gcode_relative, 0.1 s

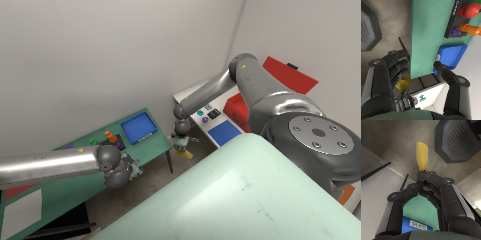R 387 -230 54, 0 1 -100, -70 71 0, 0, tips 0 -3 142, 23 2 144, 0 13 148, -23 1 144. L 407 52 148, 42 -9 -90, 91 4 42, 56, tips 0 37 145, 23 -36 147, 0 -36 146, -23 -36 146. Base. Camera 116 -41 807, 48 -32 -82, -55 -83 0

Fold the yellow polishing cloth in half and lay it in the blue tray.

T1 G91 G1 X-0.8 Y4.2 Z-2.0 A0.0 B0.0 C0.0 S0.5
T2 G91 G1 X0.0 Y0.0 Z0.0 A0.0 B0.0 C0.0 S56.0
